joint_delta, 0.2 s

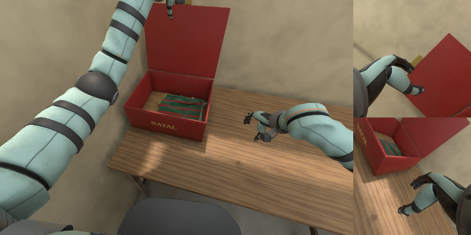R joints 26 63 -26 132 73 -91 71, 411 -236 1023, 1 0 -100, 97 24 1, 62, tips 12 2 105, 18 76 105, 4 76 105. L joints 80 16 -10 66 37 -83 43, 707 81 1312, 51 -8 -86, -85 12 -52, 48, tips 13 -9 105, 18 -70 105, 3 -70 105. Torso joints 338. Base. Head 6 49. Camera 91 5 1463, 62 7 -78, 10 -99 -1

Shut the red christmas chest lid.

R488512509504508512486499t500500500i500500500m500500500 L499500499500499503499499t500500500i500500500m500500500 B500500500 E500500
